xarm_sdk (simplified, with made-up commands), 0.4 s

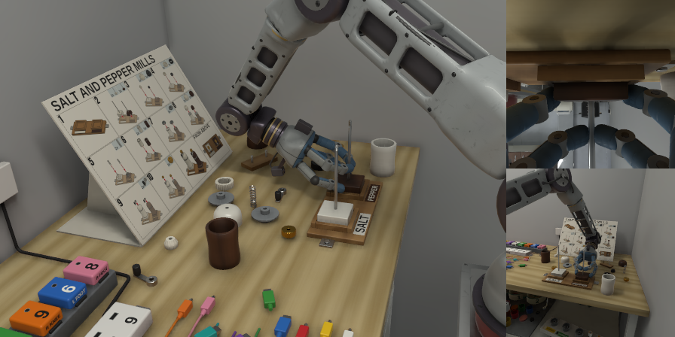R 618 -315 898, -89 -1 -46, 1 -100 -1, 49, tips 18 -32 146, 18 34 146, -18 9 141, -18 -8 141. Base. Camera 435 616 1376, 34 -83 -44, -93 -36 -6
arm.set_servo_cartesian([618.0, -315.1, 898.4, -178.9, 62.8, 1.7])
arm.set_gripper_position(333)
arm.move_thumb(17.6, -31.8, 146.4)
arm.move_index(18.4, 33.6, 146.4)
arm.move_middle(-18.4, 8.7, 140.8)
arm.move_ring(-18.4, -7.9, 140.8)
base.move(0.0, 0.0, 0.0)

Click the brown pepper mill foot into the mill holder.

arm.set_servo_cartesian([618.2, -315.1, 900.6, -178.2, 62.6, 2.6])
arm.set_gripper_position(231)
arm.move_thumb(18.4, -5.8, 138.4)
arm.move_index(18.4, -3.3, 134.5)
arm.move_middle(-18.4, -0.4, 136.7)
arm.move_ring(-18.4, 1.0, 136.8)
